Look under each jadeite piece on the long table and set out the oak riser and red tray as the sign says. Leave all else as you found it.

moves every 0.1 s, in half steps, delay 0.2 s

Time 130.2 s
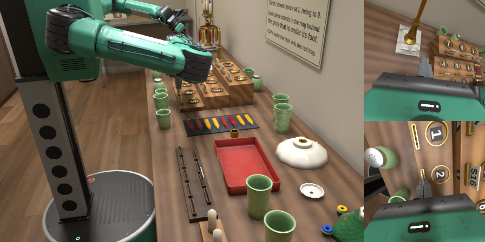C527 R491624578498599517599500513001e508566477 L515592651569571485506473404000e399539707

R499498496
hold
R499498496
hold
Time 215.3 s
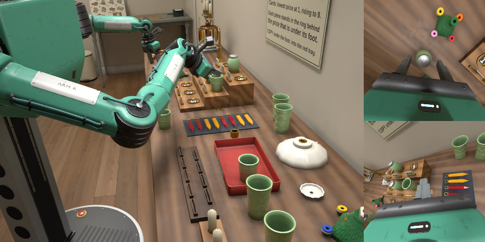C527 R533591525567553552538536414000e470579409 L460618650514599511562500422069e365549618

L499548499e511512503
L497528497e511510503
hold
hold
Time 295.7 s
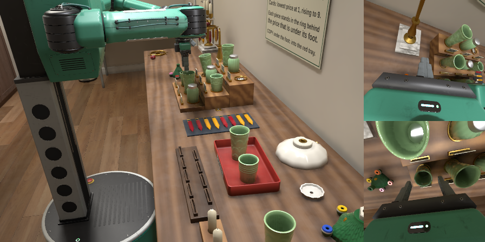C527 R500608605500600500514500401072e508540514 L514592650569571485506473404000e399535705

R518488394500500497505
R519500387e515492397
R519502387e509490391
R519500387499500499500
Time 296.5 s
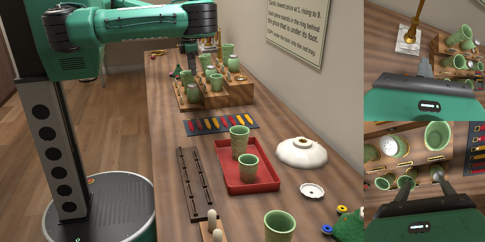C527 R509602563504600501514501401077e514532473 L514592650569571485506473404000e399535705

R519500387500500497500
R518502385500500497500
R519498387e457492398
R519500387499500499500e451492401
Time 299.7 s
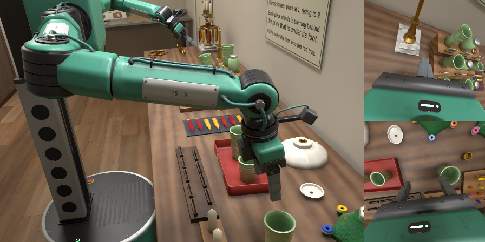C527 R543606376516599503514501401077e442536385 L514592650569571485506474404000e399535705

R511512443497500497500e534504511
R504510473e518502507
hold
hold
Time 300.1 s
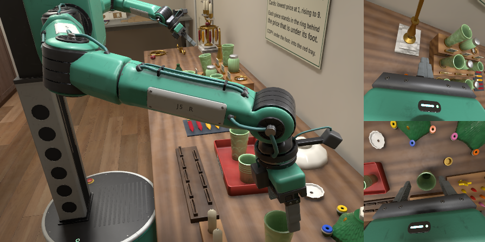C527 R547608360517598503514500401077e450536388 L515592649569571485506474404000e399535705

R499496501
hold
R499500501
R496514501
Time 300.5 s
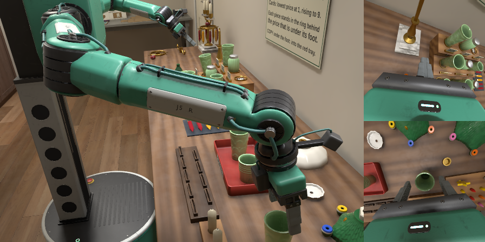C527 R546609359517598502514500401077e450536388 L514592650569571485506474404000e399535705

R496532501
R497544500
R496546499
R494542500
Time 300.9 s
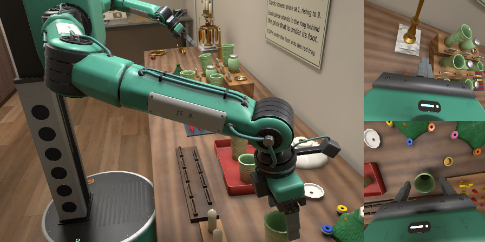C527 R546613359517598502514500401077e451537388 L514592650569571485506474404000e399535705

R496536501500502500500
R496520501
hold
hold
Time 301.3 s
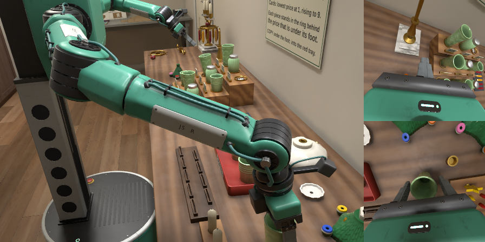C527 R546622359517599503514500401077e453539389 L514592649569571485506474404000e399535705

R499496501500500500469
hold
hold
hold
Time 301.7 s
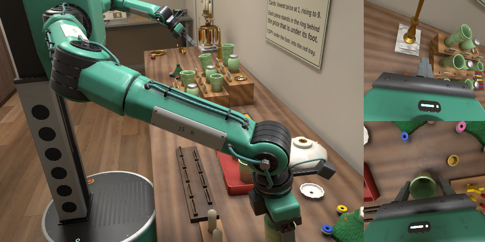C527 R546623359517599503513500401063e453539389 L514592650569571485506474404000e399535705

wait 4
R497496503
hold
R497496503
hold
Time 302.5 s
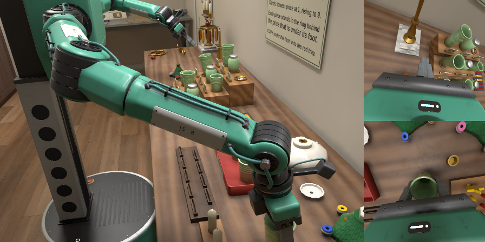C527 R546623359517599502513500401057e453539389 L515592649569571485506474404000e399535705

hold
R497468503
R497438503
R497412506
R496406513
R493410530503498503500
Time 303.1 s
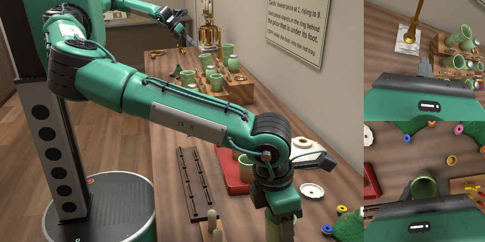C527 R545617359517599502513500401057e451538388 L515592649569571485506474404000e399535705

R490420550504498504500
R489436576507500507500
R486454599509500508500
R485472612510500510500
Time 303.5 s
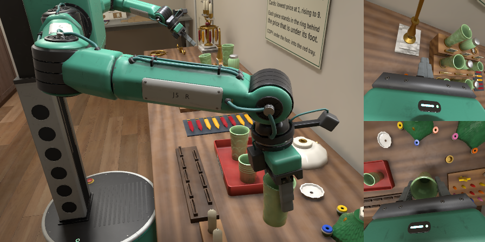C527 R545599365516599504514502401057e446535386 L514592649569571485506474404000e399535705

R484484616510500510500e499492499 Le503502500
R484490619510500510500
R482492620510500510500
R482492617511500511500
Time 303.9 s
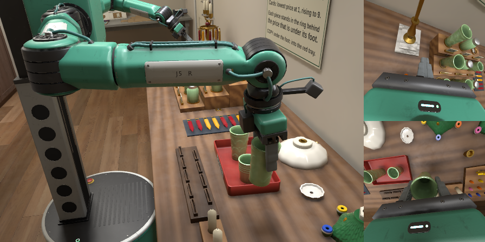C527 R542593387509599509513508401057e443534386 L515592649569571485506474404000e399535705

R484492619511500511500
R482492620511498511500
R482492620510498510500
R484490622510500510500
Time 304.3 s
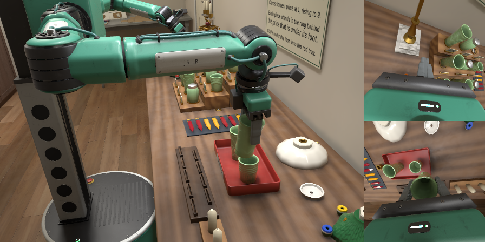C527 R539591411502599516512516402057e445534386 L514592650569571485507474404000e399535705

R485490617510500510500
R484490619511500511500
R482490617511500511500
R482490617511500511500
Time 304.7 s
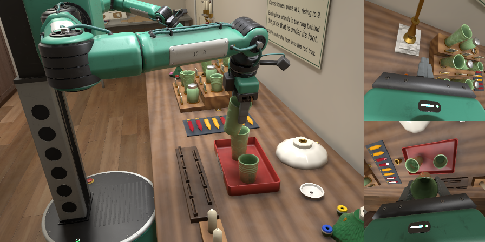C527 R535589438494597523511524403057e453534389 L514592650569571485506474404000e399535705

R484490616510500510500
R484490616510500510500e555468532 Le504500501
R484488616510500510500e560466536
R485486615510500510500e560480539
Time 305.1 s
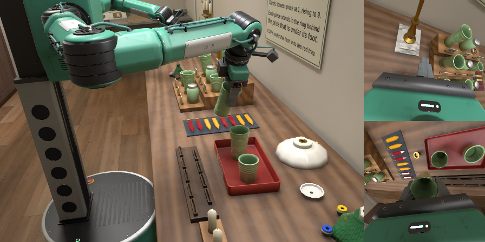C527 R532588460487595529509530405057e461534393 L514592650569571485507474404000e399535705

R482490617510500510500e558492541
R484488616510500510500 Le507496501
R484488613510500510500
R484488613510500510500
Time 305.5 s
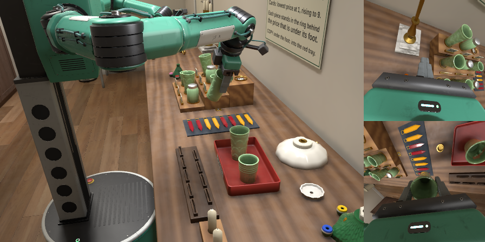C527 R529586485480592535506537407057e472529400 L514592650569571485506474404000e398537705

R482492615510500510500
R485488615510500510500
R484488616510500510500
R484488613510500510500e556502569
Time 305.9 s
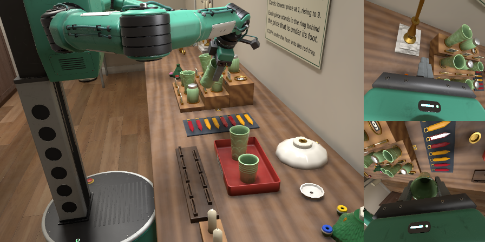C527 R526585508474587541503543410057e485528411 L514592650569571485507474404000e399535705

R484488613510500510500e553502572
R484488613510500510500e551508576
R484488613510500510500e547510578
R484490613510500510500e543508579
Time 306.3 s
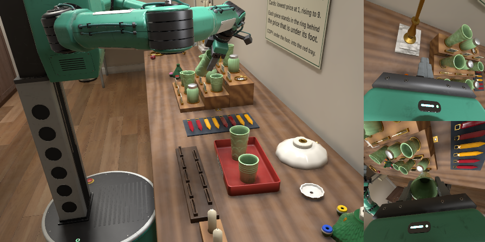C527 R522583533467582546500549413057e497529425 L514592650569571485506474404000e398536705

R485488615511500508500e540512585 Le506494500
R485488612511500508500e537518587
R484488613511500511500e532516587
R485488612510500510500 Le506502500
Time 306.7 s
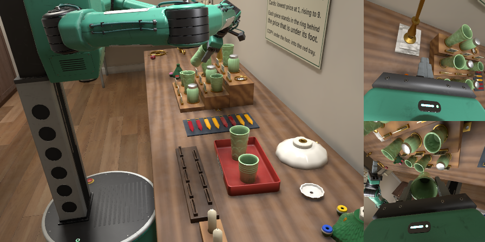C527 R519581557462577551496554416057e506530442 L514592650569571485507474404000e398536705

R485486612510500510500
R484486610510502510500
R484492610510502510500
R487488610510500510500
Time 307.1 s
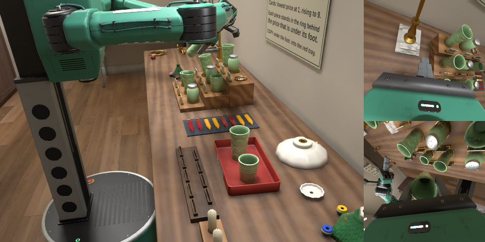C527 R516579582456570556492560420057e512533462 L515592650569571485506473404000e398535705

R486488608510500510500e503524602
R486490591510500507500e499516586
R489492568507502504500
R495494534
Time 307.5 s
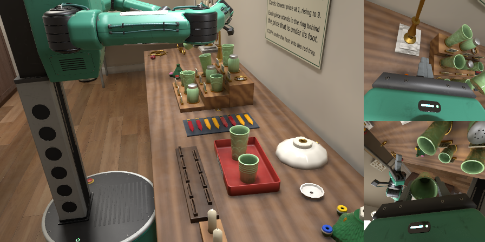C527 R513577605451562560487564424057e514538482 L514592650569571485507474404000e399535705

R497496509501500501500
hold
R499498496501500501500
R501496493500500500500
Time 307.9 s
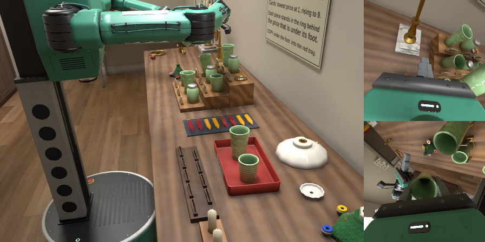C527 R512576615450560563485566426057e513540491 L514592650569571485506474404000e399535705

R517494477494500492500
R534492457486500483500
R548490440480500477500
R555490433477500475500e498436479
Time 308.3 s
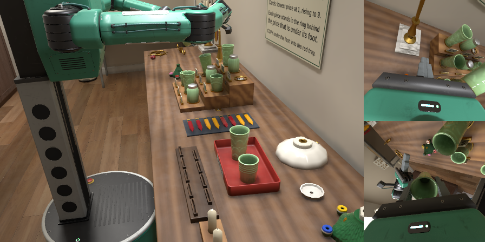C527 R513576613451561562487565425057e513539490 L514592650569571485506473404000e399535705

R559490432474500472500
R559488432474500472500
R556488432476500473500
R559488429476500473500
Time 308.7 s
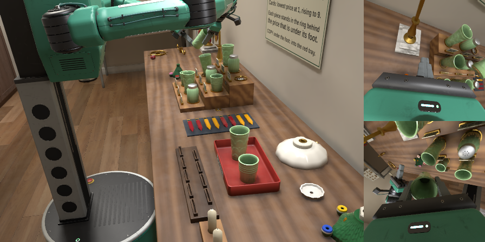C527 R525575601463578550497553415057e513526485 L514592650569571485506474404000e398535705

R559488429474500472500e490448490
R559488432474500472500e489448494
R558494433477500472500e490458493
R556502432477500472500e493468496
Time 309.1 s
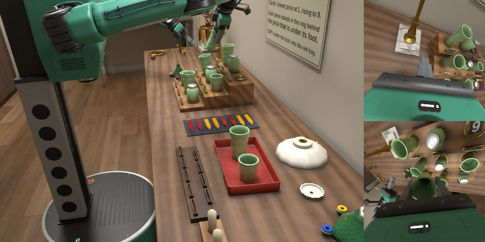C527 R538573586480592535506537407057e512515481 L514592650569571485506474404000e398535705

R555514433476500473500e493474499
R555524436476502473500
R552536439476502473500
R546544445479500476500
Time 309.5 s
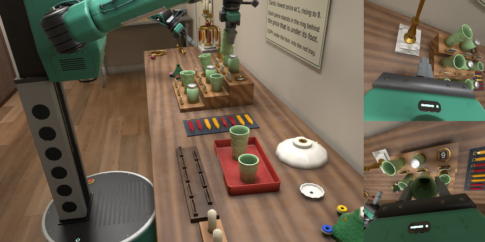C527 R550574573499598518512518402057e510507479 L514592650569571485506474404000e398535705

R529552462486500483500
R514556480491500492500
R503556491e507526513
R500548497e506522511
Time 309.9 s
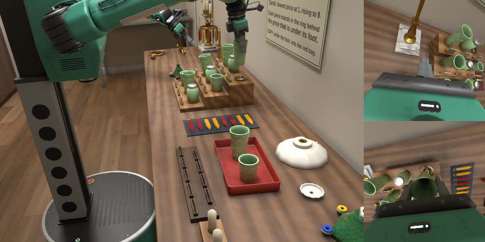C527 R560583562516599504514502401057e510507479 L514592650569571485506474404000e398535705

R499528499
R497508497
hold
hold
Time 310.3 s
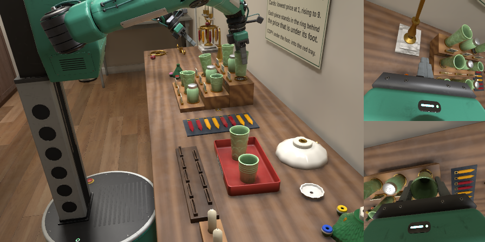C527 R561593561517599502514500401057e511511480 L514592650569571485506473404000e398535705

hold
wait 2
R499496496
hold
hold
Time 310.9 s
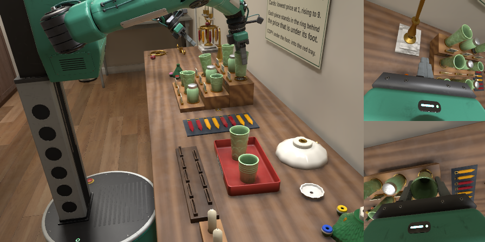C527 R561593561517599502514500401057e511511480 L514592650569571485506473404000e398535705

hold
R497500497
R499504496
R499508496
R499510496
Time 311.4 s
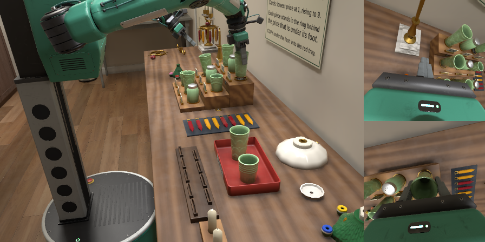C527 R561594561517599502514500401057e511511480 L514592650569571485506473404000e398535705

R499510496
R499510496
R499508499
R499508499
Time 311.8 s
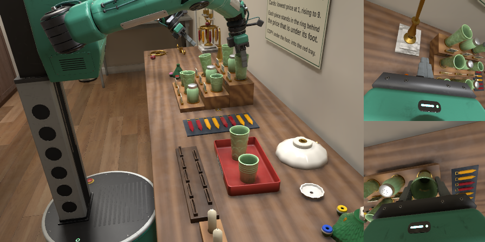C527 R561596561517599502514500401057e511512480 L514592650569571485506474404000e398535705

R497508497
R497504497
R497496497
hold
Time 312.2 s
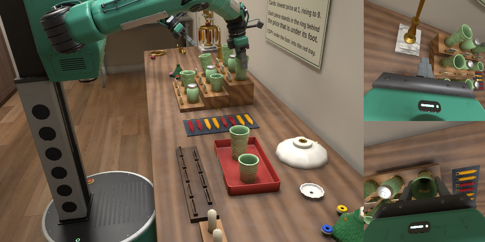C527 R561598561517599502514500401057e511514480 L514592650569571485506473404000e398535705

hold
hold
hold
hold
R499498499500500500520
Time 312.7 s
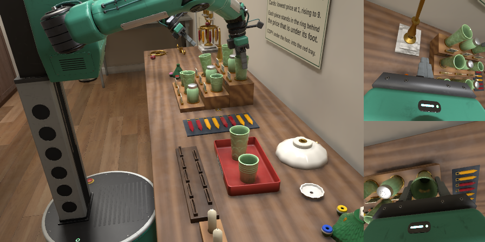C527 R561598561517599502514500401057e511514480 L514592650569571485506474404000e398535705

hold
hold
hold
hold
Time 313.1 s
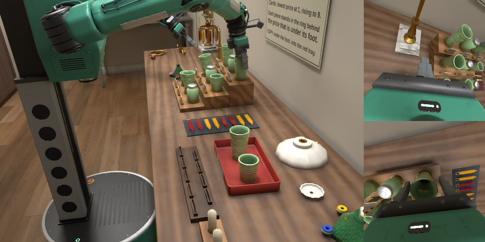C527 R561598561517599502514500401077e511514480 L514592650569571485506474404000e398535705

hold
R497470497 L476494502500500500540
R496442496 L449492506500500500540
R491418492501500499500 L424488509500500500540
R483418483501500496500e486454477 L414486510500500500540
